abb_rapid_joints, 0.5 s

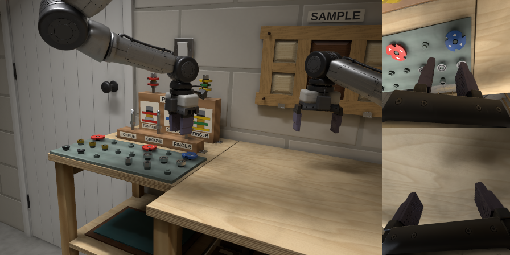R joints -13 8 -32 122 0 -106 32, 251 -99 129, 0 0 -100, 0 -100 0, 94. L joints 3 56 -52 121 34 -75 11, 257 285 104, 0 0 -100, -71 -71 0, 39. Torso joints 774. Base. Camera -631 189 325, 97 7 -24, 8 -100 3
T_ROB_R: MoveAbsJ [-13.5,8.2,-31.5,121.6,-0.1,-105.8,32.4], vmax, fine, tool0;
T_ROB_R: g_MoveTo 94.0;
T_ROB_L: MoveAbsJ [2.9,56.2,-52.4,120.8,34.2,-75.2,11.3], vmax, fine, tool0;
T_ROB_L: g_MoveTo 39.1;
Set_torso [774.4];
Set_base [0.0,0.0,0.0];

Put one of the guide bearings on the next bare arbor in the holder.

T_ROB_R: MoveAbsJ [-13.5,8.2,-31.6,121.5,-0.2,-105.8,32.5], vmax, fine, tool0;
T_ROB_L: MoveAbsJ [-9.0,52.0,-50.3,117.1,23.5,-69.8,31.8], vmax, fine, tool0;
